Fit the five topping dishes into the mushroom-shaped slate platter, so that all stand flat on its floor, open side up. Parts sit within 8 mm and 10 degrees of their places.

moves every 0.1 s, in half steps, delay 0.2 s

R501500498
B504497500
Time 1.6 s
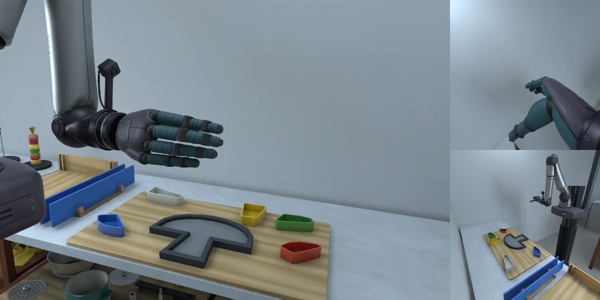C515 R488527366597519513518473405096t515488623i521606624m504606625r487607622l472604602e429441392

B514489500
B527479501
R508502502 B537471501
B542468501
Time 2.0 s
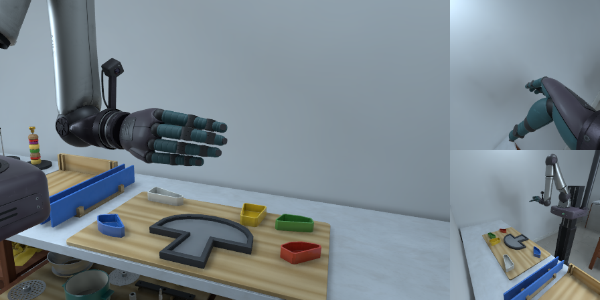C515 R491527368597518514518473405096t515488623i521606624m504606625r487607622l472604602e432441393

B541469500
B534474500
B522483500
hold
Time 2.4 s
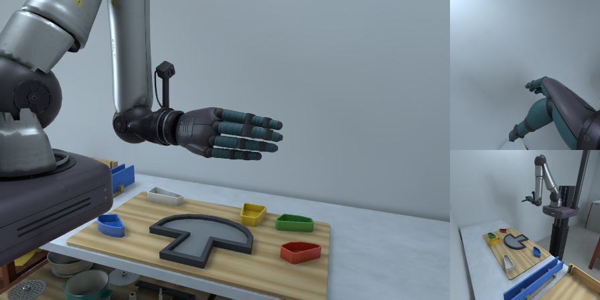C515 R514527380597519514519473406096t515488623i521606624m504606625r487607622l472604602e454441405

hold
hold
hold
hold
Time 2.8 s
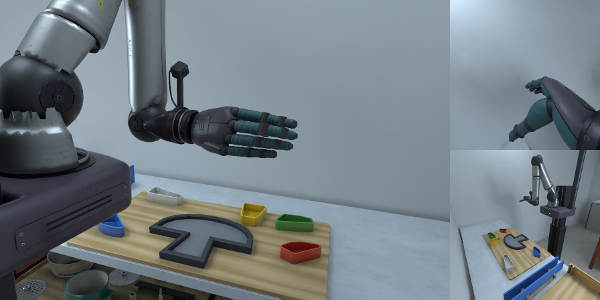C515 R515527380597519514518473405096t515488623i521606624m504606625r487607622l472604602e456441406

hold
hold
hold
hold
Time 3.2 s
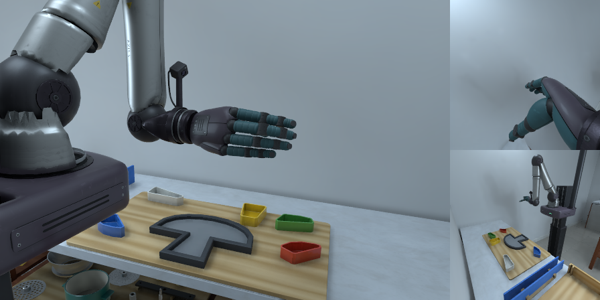C515 R515527381597519514518473406096t515488623i521606624m504606625r487607622l472604602e456441406

hold
Ri501500500r500489501l500498501
Ri502500500m501500500r500458494l502476507
Rm502500500r502436467l506446496
Ri502500500m502500500r503448447l507438468
Rr502476454l504461454
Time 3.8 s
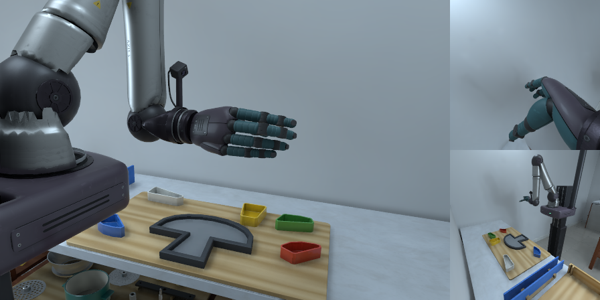C515 R515527381597519514518473406096t515488623i523605624m505606625r488564615l474579609e456441406

Rr501496475l502487462
Rr500500493l500501483
Rt500501500i500499500m500499500r500500497l501500495
R504514507501498502500t500512501i500485501m500488500l501500498
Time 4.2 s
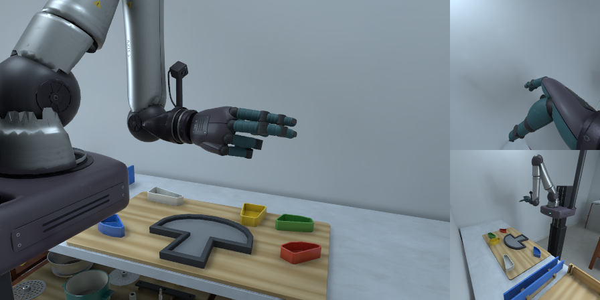C515 R515527381597519514518473406096t515488623i524605624m506606625r490540569l478539563e456441406

R510536523502496509500
R520564542502494515500t500513501i500488500m500488500r500500499l500500499
R526586559503492521500t500505500m500495500
R531600570504490524500t500504500i500499500m500495500
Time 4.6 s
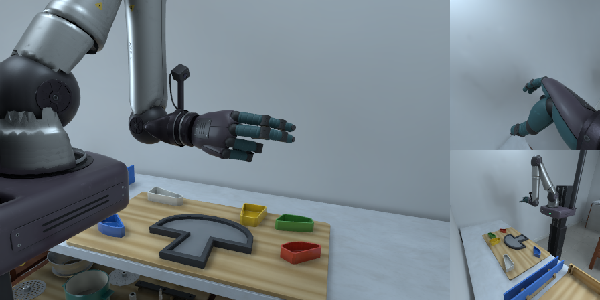C515 R516530383597521515520474406080t515499624i524592625m506596625r490540567l479539560e457442407

R532608575504488526500t500506500i500498500m500498500l500500499
R533610577503486528500t500501500i500501500m500498500l501500500
R534610575503486528500
R533610577501486529500i500501500
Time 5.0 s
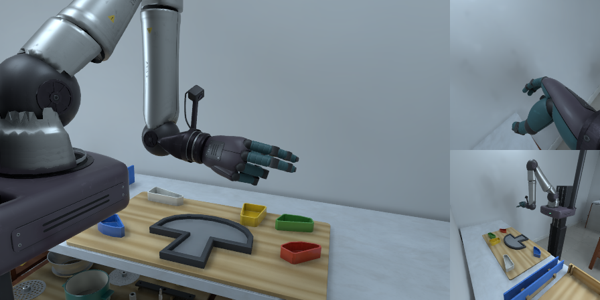C515 R521546394592532520528478406070t515505624i524589625m506591625r490540566l478539559e463450415

R533610577501486529500t500499500
R533610577499486529500
R535610578499484529500
R535610578499484529500
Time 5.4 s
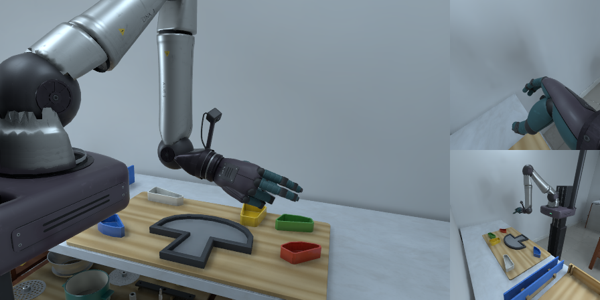C515 R526564407585546527538484409071t515504624i524590625m506590625r490540566l479539560e469460421

R535608578499484529500
R535608578497484528500
R535608578497484528500
R533602573497484526500
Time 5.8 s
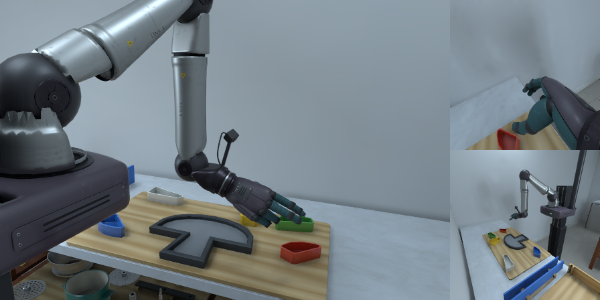C515 R532582419574558533547490412071t515504624i524590625m506590625r490540566l479539560e475469425

R529592563496486524500
R521570547497488518500
R511544528
R505524512
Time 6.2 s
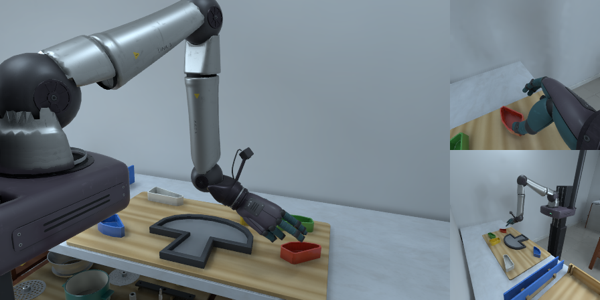C515 R537599431563568537555495417071t515504624i524590625m506590625r490540566l479539560e480479428

hold
hold
hold
hold
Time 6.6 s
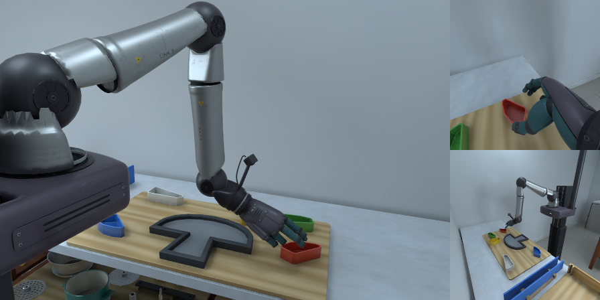C515 R538603434560570539557497418071t515504624i524590625m506590625r490540566l479539560e482483428

hold
hold
R497498495
hold
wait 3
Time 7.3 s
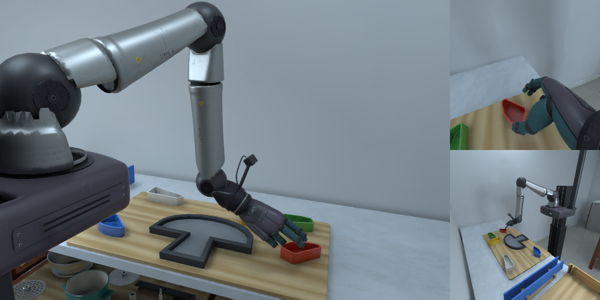C515 R538603433560570539557497418071t515504624i524590625m506590625r490540566l479539560e482483428

R511506505494500509500
R521514514487500517500
R532522521484502523500
R533526523483502526500
R529530522483500526500
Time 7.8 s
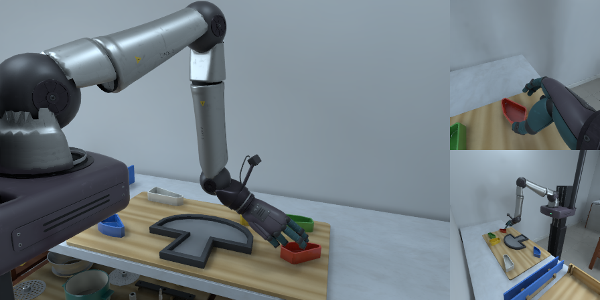C515 R539605434556575536557496418071t515504624i524590625m506590625r490540566l479539560e482483428

R524532519483500525500
R516538510489500518500
R509540506493500511500
R502536501
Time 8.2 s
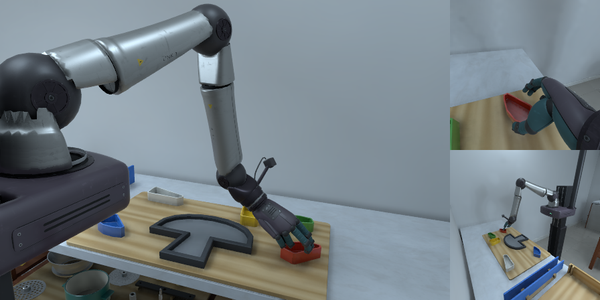C515 R544611438545585527557496418071t515504624i524590625m506590625r490540566l479539560e486486426

R501526498
R499514498
hold
hold
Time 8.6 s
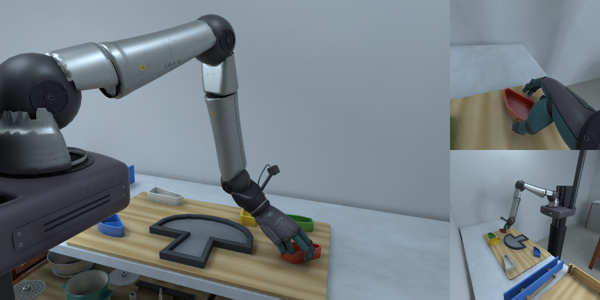C515 R544616438542587526557497418071t515504624i524590625m506590625r490540566l479539560e487490426

hold
Rt500505500i500494500m500495500
hold
Rt500505500m500495500
Rt500505500i500495500m500495500
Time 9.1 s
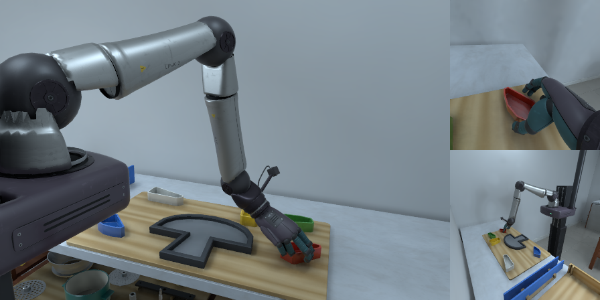C515 R544616438543587526557497418067t515506624i524587625m506588625r490540566l479539560e487490426

Rt500504500i500495500m500495500
Rt500504500i500495500m500495500
Rt500504500i500495500m500495500
Rt500499500i500500501m500495500
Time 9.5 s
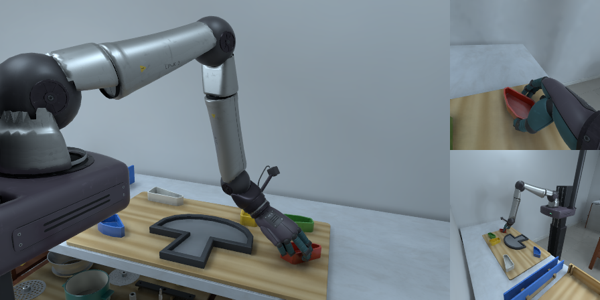C515 R544616438543587526557497418055t515511624i524581625m506581625r490540566l479539560e487490426

Rm500495500
Ri500501500m500495500
Rt500504500i500498499m500499499
Rt500510500i500495499m500498499r500501498l500500498
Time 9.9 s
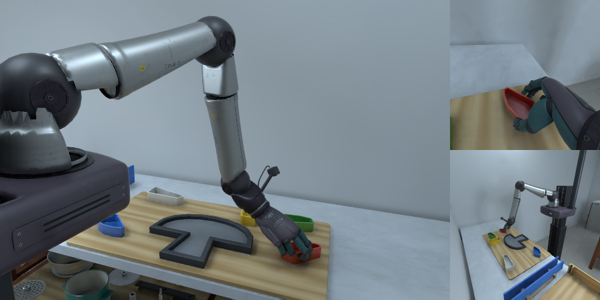C515 R544616438543587526557497418054t515510624i524581626m506577626r490540566l479539560e487490426

Rt501515499i499494499m500497499r500500497l500500497
Rm500495499
R499490498i499493500m500494499r500500497l501500497
R499474498t500512499r500500497
R491452502500498500500l501501498
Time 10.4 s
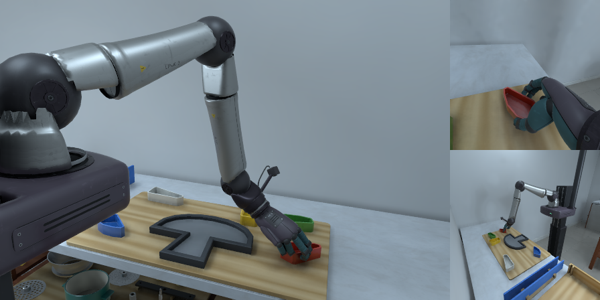C515 R544616438543587526557497418051t515513624i523580625m506577625r490540563l479539557e487490426

R477430508500496500500i500493499r500500497l500500498
R448430517500492500500
R417444532500486500500t501512499r500501497l500500498
R392466542500482500500
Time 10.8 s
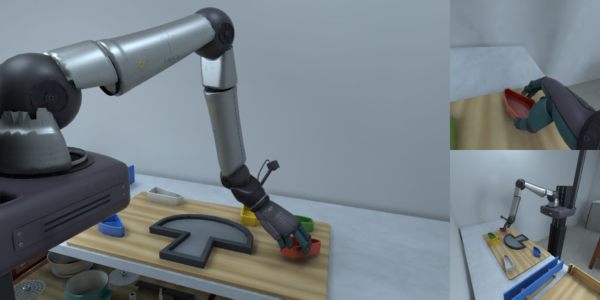C515 R543609439542587526558497419051t514512625i524579626m506576625r490540560l479539554e484482425

R378482548500480500500
R373492549500478500500r500501498l500501499
R371496551500478500500
R371498549500478500500
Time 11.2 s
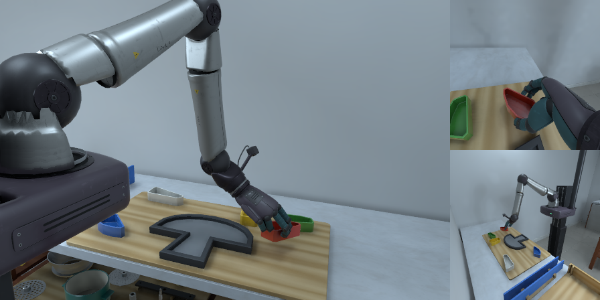C515 R529604444540587530564497423051t514512625i524579626m506576625r490541558l479540553e478477428

R371498549500478500500t502512498r499501499l500501499
R371500549502478501500e446502533
R371500549500478500500e446504533
R371500549500478500500
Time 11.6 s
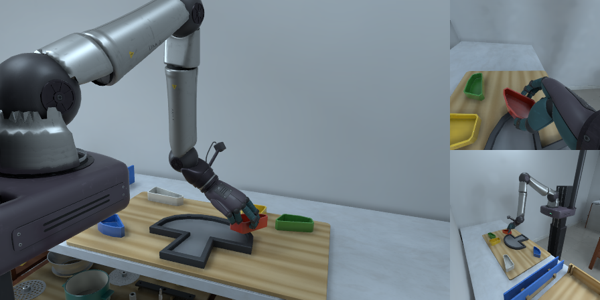C515 R506603454536587535574496433051t515512624i524579626m506576625r490542556l478541551e466475435

R371498549500478500500
R371498551502478501500
R371498549502478501500
R380504547500478500500
